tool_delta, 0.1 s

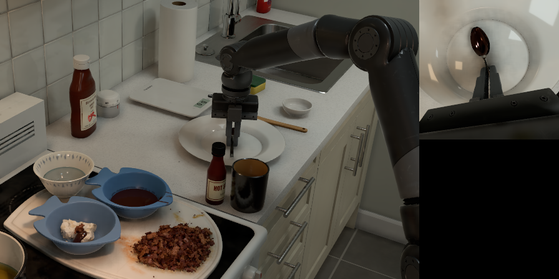R 108 793 1433, 2 100 1, 100 -1 -3, 6. Camera 809, 3 48 87, 100 -6 0

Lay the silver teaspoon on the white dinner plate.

R500500500500500500519
